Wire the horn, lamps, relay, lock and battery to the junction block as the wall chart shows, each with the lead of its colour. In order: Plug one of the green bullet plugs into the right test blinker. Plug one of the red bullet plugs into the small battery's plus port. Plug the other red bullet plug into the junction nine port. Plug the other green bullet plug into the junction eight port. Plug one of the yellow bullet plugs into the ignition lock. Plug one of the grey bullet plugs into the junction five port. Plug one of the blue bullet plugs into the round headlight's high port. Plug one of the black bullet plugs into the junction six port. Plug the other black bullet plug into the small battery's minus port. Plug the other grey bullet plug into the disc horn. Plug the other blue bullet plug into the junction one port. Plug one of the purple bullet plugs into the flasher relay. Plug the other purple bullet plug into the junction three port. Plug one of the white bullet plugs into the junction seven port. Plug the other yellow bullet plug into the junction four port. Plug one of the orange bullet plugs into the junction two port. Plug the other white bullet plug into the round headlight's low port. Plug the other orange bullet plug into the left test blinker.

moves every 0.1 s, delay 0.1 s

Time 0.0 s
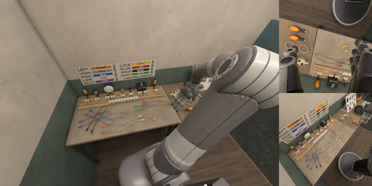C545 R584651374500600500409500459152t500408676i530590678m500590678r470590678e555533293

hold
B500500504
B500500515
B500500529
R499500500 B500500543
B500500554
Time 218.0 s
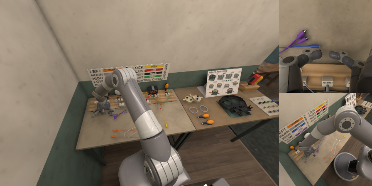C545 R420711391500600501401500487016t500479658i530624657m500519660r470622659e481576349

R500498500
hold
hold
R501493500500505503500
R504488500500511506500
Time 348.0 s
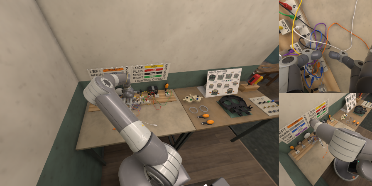C545 R482695409517598494472499404016t500479658i530623658m500519660r470625657e455578329

R542515460490497477500
R542515461490497477500
R542515461490497477500
R542515461490497477500
R541515462490497478500
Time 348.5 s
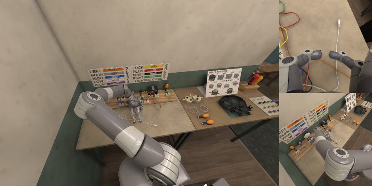C545 R506702387556580480476492403016t500479658i530623658m500519660r470625657e442595321

R540516464491498480500
R535516469492499483500
R528515477493499487500
R518513486496499492500
R510509493498499495500
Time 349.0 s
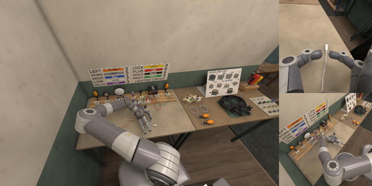C545 R526710370580553471476484404016t500479658i530623658m500519660r470625657e435617316

R504504497499500498500
hold
hold
hold
R504505497
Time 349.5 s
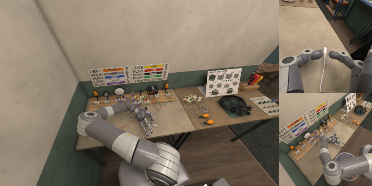C545 R529712368582549471476484404016t500479658i530623658m500519660r470625657e434622316

R509510494
R510513494
R509515495
R506513497
R503509499e502501504
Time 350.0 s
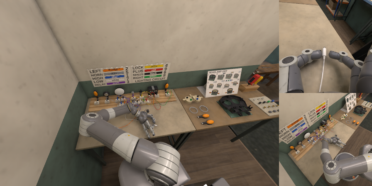C545 R533718365582549471476484404016t500479658i530623658m500519660r470625657e435626317

R501506499e502500504
R500505500t500504500i500501499m500496500e500503500
Rt500505500m500495500
Rm500495500
R500503499t500504500m500495500
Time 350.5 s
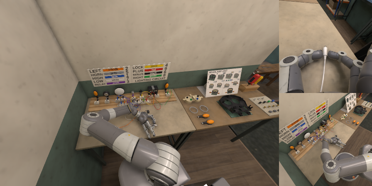C545 R533720365582549471476485404010t500482658i530623659m500515660r470625657e435626318

Rt500504500i500502498m500495500
Rt500504500m500495500
Rt500504500m500500499
Rt500505497i500501499m500491495r500497503
Rt500510493i500498502m500482488r500493506
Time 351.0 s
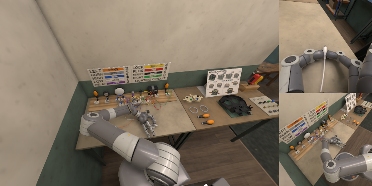C545 R533720365582549471476485404005t500484659i530622660m500512661r470625657e435626318

Rt500514490i500494505m500475483r500493506
Ri500492506r500492506
R500500499t500516490i500492506m500475483r500492506
R500496499i500494504r500492506
R500490500i500498501r500492506
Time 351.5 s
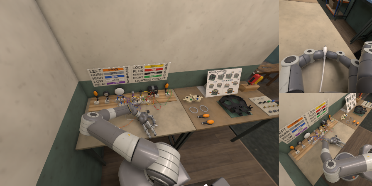C545 R533719365582549471476484404004t500484658i530610669m500511661r470618663e435626318

R500484501r500492505
R500481500t500513491i500501499m500479486r500492505
R500481500t500510494i500501499m500484491r500492505
R500485500t500508495i500503498m500487493r500492505
R500490499i500505497r500492505
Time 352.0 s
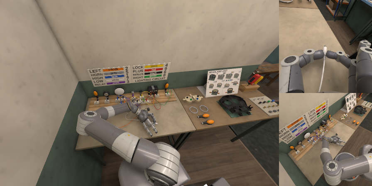C545 R533710365582550471476484404004t500484659i530601674m500511661r470605671e434620316

Rr500493504
hold
hold
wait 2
R501500501
hold
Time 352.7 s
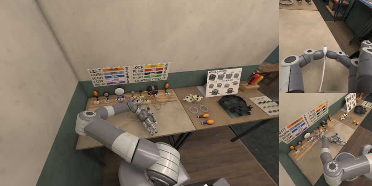C545 R533709365582549471476484404004t500484658i530606672m500511661r470598676e434619315

hold
hold
R498493503501502502500
R494485507502504505500
R487476514504506509500
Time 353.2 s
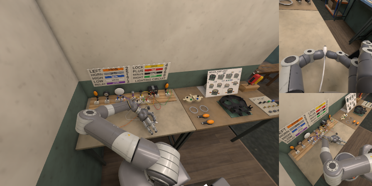C545 R533707366580551470474484405004t500484658i530606672m500511661r470598676e435617316

R479469520505508512500
R474466526506510514500i500502498m500486491
R473467528507511514500t500510494m500483490e523452517
R471469530508511515500t500511493m500481488e525455516
R468472532508512516500t500513492m500479486
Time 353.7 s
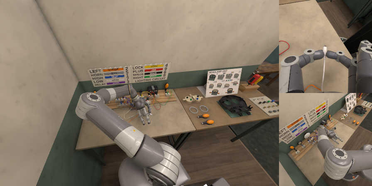C545 R519691379560572465462488408004t500484658i530603673m500511661r470597676e443595323

R466475533509513517500t500515491m500477484
R465479535511513518500t500516490m500474482
R463485536512513518500
R462490537513514519500
R461496537514514519500
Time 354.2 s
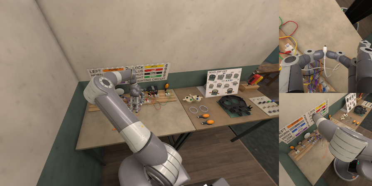C545 R498679398524593472444490418004t500484659i530602674m500511661r470597676e456577329

R461501537515514518500
R460507536516513517500
R459512536518513516500
R460516536519513514500
R461521534519512512500
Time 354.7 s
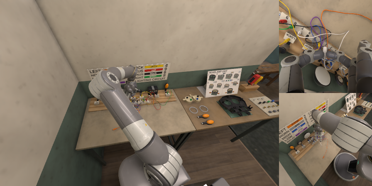C545 R476682419490599500427493432004t500484659i530602674m500511661r470597676e463572332

R462525532519511511500
R464528530519510510500
R471530525517509507500
R478529519514507505500
R486523511510505503500e490515499
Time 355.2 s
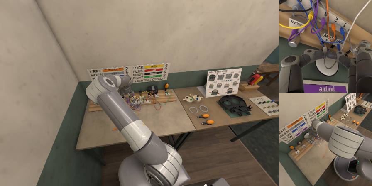C545 R457696437477591534416499446004t500484659i530602674m500511661r470597676e458578332

R494516504506503502500e493511499
R498510500503501501500
Rt500515490i500506496m500476483r500499500
R500501500501500500500t500511493i500505497m500481488r500498501
Rt500508495i500504498m500487492r500497501
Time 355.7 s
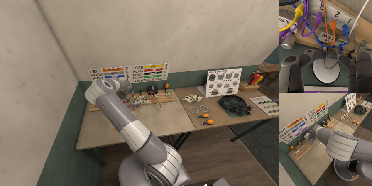C545 R454701439476588542414501449004t500484659i530602674m500511661r470597676e455583332

Rt500509495i500504497m500486492
R500501500i500504498
R500504499503499502500r500499500
R500507498505499503500i500498501
R500507498503500502500
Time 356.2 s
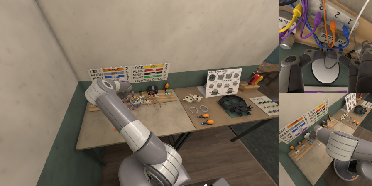C545 R454703439474586545414501448004t500484659i530606671m500511661r470593677e455582332

R500506500501500501500
R500507500i500497501r500501499
R500508500
R500507500i500497501
R500505500i500495502
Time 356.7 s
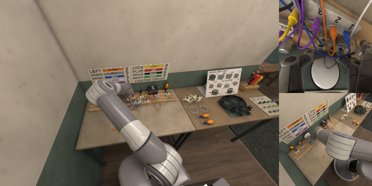C545 R454707439473584546414501448004t500484659i530601673m500511661r470594676e455584333

R500503500
R500502500i500495502
R500503500t500510494m500483490
R500503500t500512493m500481489
R500504500t500514492m500479487
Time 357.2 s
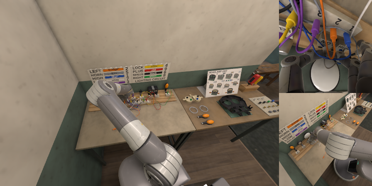C545 R454708439473584546414501448004t500484659i530595676m500511661r470594676e455585334

R500506500t500515491m500477485
R500507500t500516489m500474482
R500508500t500517489
R500509500
R500511499
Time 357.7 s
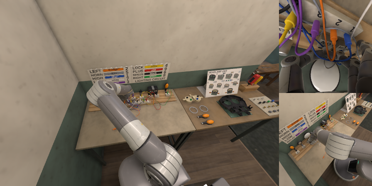C545 R454709439473584547414501448004t500484659i530595676m500511661r470594676e455586334

R500510499
R500509499
hold
hold
R500501500
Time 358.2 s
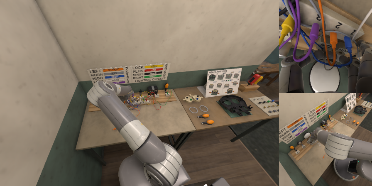C545 R454710439473584547414501448004t500484659i530595676m500511661r470594676e455587335

R500498500
R500497500t500516489i500499501m500475483r500500501
Rt500513492i500497502m500480487r500498501
Rt500510494i500496502m500485491r500496502
Rt500511494i500498501m500483490r500498501
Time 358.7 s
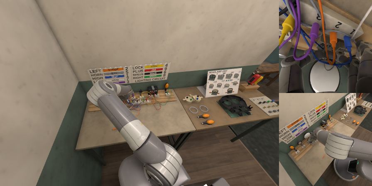C545 R454710439473584546414501448004t500484659i530594677m500511661r470593677e455587334

Rt500510494m500485491
Rt500509494i500501499r500501499
R501498500r500501499
R501496500i500502499r500502499
R500494500t500510494m500484491
R500494500m500485491
R500493500
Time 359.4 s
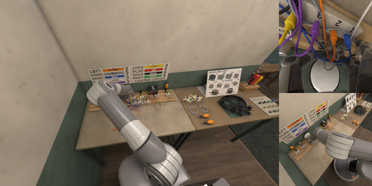C545 R454708439473584546414501448004t500484659i530594677m500511661r470594676e455585334

R500492500
R500492500
R500492500
R500493500
R500495500
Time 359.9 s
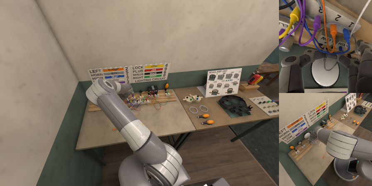C545 R454704439473584546414501448004t500484659i530594676m500511662r470594676e456582333

hold
hold
R499500499
R498500497502500503500
R497500494503501505500
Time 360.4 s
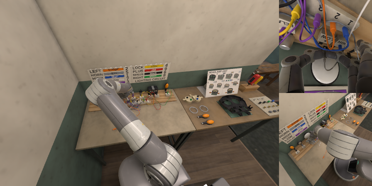C545 R453703438472584547415501448004t500484659i530594676m500511662r470594676e456582332

R498501494
R497503495
R498507497
R500510499
R501510500
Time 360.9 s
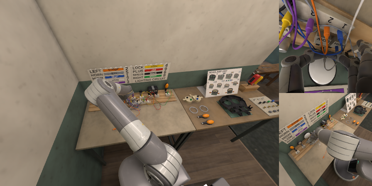C545 R452705436470582549414499449004t500484659i530594676m500511662r470594676e456581332

R500508500
R499506500
R500504501
R503502503
R504501506
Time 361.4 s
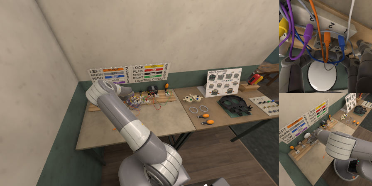C545 R452709436470582549414499449004t500484659i530594676m500511662r470594676e455584333

R504500507
R504500506
hold
R500499499
R499499498
